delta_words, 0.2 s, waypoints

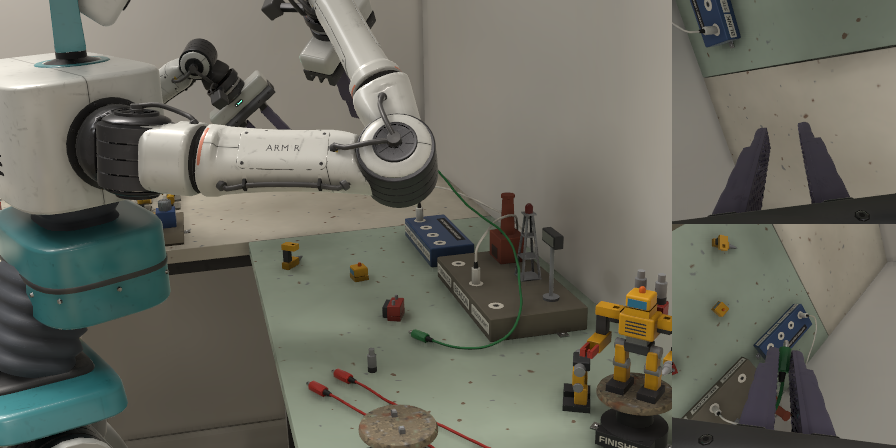R 25 238 1283, 21 78 59, 49 -60 63, 12. L -109 393 1641, 61 77 17, -78 63 -5, 31. Base. Camera 1348, -2 31 95, 100 5 0

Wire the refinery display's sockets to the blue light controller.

R left 13 down 4 away 58 tipnear 3 ccw 3 tipright 7 close 12 L right 0 tipaway 0 B500500500
